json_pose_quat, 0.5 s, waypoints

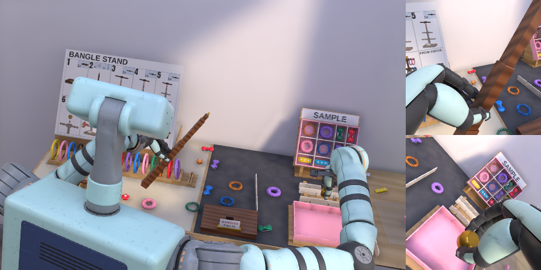R 651 -353 935, 0 0 -100, 96 28 0, 21, tips 13 23 104, 18 56 105, 3 56 105. L 563 104 940, 26 -62 -74, -94 -34 -4, 10, tips 14 -26 105, 17 -49 106, 1 -48 104. Base. Camera -542 -430 1801, 79 31 -53, 41 -91 9
{"right": {"position": [0.651, -0.353, 0.935], "rotation": [0.001, 0.599, 0.801, 0.001], "gripper": 0.021, "thumb": [0.013, 0.023, 0.104], "index": [0.018, 0.056, 0.105], "middle": [0.003, 0.056, 0.105]}, "left": {"position": [0.563, 0.104, 0.940], "rotation": [0.192, 0.758, -0.543, 0.306], "gripper": 0.010, "thumb": [0.014, -0.026, 0.105], "index": [0.017, -0.049, 0.106], "middle": [0.001, -0.048, 0.104]}, "base": [0.000, 0.000, 0.000]}

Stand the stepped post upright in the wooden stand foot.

{"right": {"gripper": 0.006, "thumb": [0.014, 0.038, 0.099], "index": [0.017, 0.046, 0.103], "middle": [0.004, 0.051, 0.103]}, "left": {"position": [0.583, -0.016, 0.947], "rotation": [0.274, 0.709, -0.497, 0.418], "gripper": 0.000, "thumb": [0.021, -0.068, 0.079], "index": [0.016, -0.020, 0.089], "middle": [0.005, -0.037, 0.098]}}
